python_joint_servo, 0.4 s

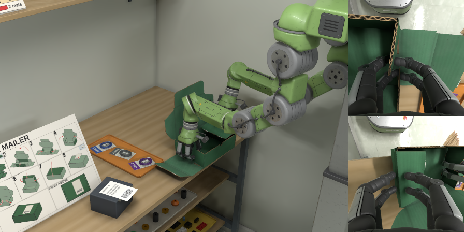R joints 0 -11 46 60 59 -116 -47, 487 -112 83, 2 34 -94, 4 94 34, 18, tips 18 -29 146, 18 5 139, -18 6 139, -18 -29 145. L joints -13 0 38 49 29 -106 -44, 502 117 21, 0 7 -100, 1 100 7, 0, tips 19 -17 130, 18 -33 147, -18 -22 147, -18 -7 133. Torso joints 799. Base. Camera -438 1439 1091, 54 -70 -47, -78 -62 3
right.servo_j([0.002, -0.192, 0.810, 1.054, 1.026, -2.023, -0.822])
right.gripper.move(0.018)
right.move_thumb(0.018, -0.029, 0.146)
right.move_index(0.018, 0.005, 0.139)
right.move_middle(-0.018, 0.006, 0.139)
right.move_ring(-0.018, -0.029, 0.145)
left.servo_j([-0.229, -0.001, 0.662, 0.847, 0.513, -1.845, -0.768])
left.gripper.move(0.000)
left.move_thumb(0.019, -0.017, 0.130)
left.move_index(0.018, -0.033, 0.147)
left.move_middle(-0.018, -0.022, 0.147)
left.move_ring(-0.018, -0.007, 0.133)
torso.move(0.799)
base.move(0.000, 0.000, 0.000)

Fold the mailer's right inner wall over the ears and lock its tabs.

right.servo_j([0.001, -0.188, 0.809, 1.051, 1.026, -2.022, -0.822])
right.gripper.move(0.000)
right.move_thumb(0.018, -0.028, 0.146)
right.move_index(0.018, -0.014, 0.128)
right.move_middle(-0.018, -0.013, 0.131)
left.servo_j([-0.243, 0.006, 0.641, 0.835, 0.475, -1.822, -0.751])
left.move_thumb(0.019, -0.029, 0.116)
left.move_index(0.018, -0.018, 0.147)
left.move_middle(-0.018, -0.005, 0.141)
left.move_ring(-0.018, -0.018, 0.124)
